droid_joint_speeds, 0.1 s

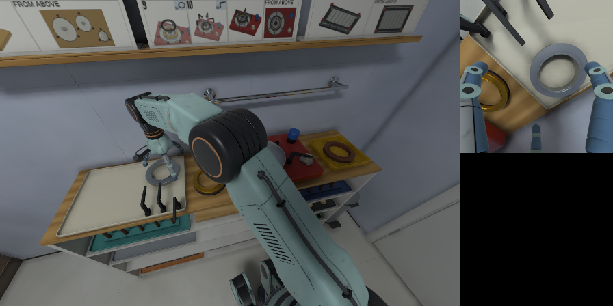R joints -25 36 59 -5 75 15, 550 249 97, -1 0 -100, 98 18 -1, 142, tips 0 -89 143, 77 45 142, -77 44 143. Torso joints 151. Base. Head -23 45. Camera 58 179 584, 65 -27 -71, -39 -92 0

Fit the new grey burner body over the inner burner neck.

[0.00, 0.01, -0.01, 0.00, 0.00, 0.00, 0.00, 0.000, 0.000, 0.000, 0.000, 0.000, 0.000, 0.000, 0.000, 0.000, 0.000, 0.023, 0.125, 0.00, 0.00, 0.00]
